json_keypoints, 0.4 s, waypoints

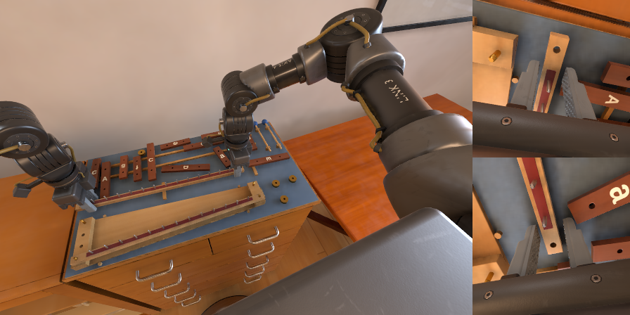R 510 -189 973, 0 3 -100, 100 -10 0, 29. L 548 244 986, 1 3 -100, 100 -9 0, 29. Base. Camera 123 -30 1523, 60 -25 -76, -39 -92 0
{"right": {"points": [509.2, -192.5, 1092.6, 485.1, -186.8, 972.7, 533.9, -191.4, 972.6]}, "left": {"points": [547.7, 241.0, 1106.0, 572.7, 242.0, 986.1, 524.2, 246.4, 985.9]}, "base": [0.0, 0.0, 0.000]}

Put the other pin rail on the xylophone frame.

{"right": {"points": [508.4, -192.6, 1093.1, 498.9, -188.2, 973.1, 518.8, -190.1, 973.2]}, "left": {"points": [546.7, 241.7, 1106.6, 557.8, 243.6, 986.7, 537.9, 245.4, 986.6]}, "base": [0.0, 0.0, 0.001]}
